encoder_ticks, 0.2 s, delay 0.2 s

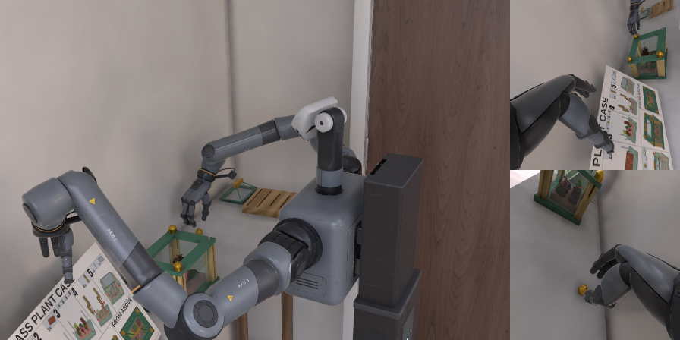R joints 93 72 -101 90 141 -48 -62, 605 -224 58, 1 1 -100, 26 97 1, 36, tips 17 21 123, 26 73 125, 6 73 125, -13 40 67. L joints 13 86 33 92 109 -103 -25, 450 500 334, 1 -1 -100, -76 64 -1, 96, tips 17 13 122, 29 -106 123, 6 -107 125, -18 -107 121. Torso joints 571. Camera -452 1289 1015, 44 -81 -39, -88 -47 -3
3100,2867,901,3067,3649,1500,1345,36,17,21,123,26,73,125,6,73,125,-13,40,67,2196,3029,2426,3090,3287,876,1760,96,17,13,122,29,-106,123,6,-107,125,-18,-107,121,571

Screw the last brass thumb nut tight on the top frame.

3096,2861,900,3064,3643,1500,1342,36,17,20,123,26,73,125,6,72,125,-13,40,67,2197,3030,2425,3090,3287,876,1760,96,17,13,122,29,-106,123,6,-107,125,-18,-107,121,571
